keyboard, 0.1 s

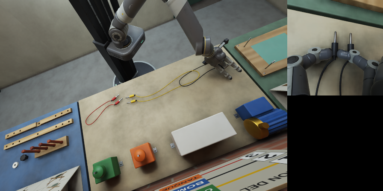R 381 751 527, 62 77 16, 40 -14 -90, 9, tips 0 -18 158, 30 121 160, 0 14 160, -30 121 160. Base. Camera 761, -15 91 39, 99 16 0

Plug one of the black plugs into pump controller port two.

> x9 thumb 0 4 -3 index 0 -1 1 middle 0 -8 -4 ring 0 -1 1
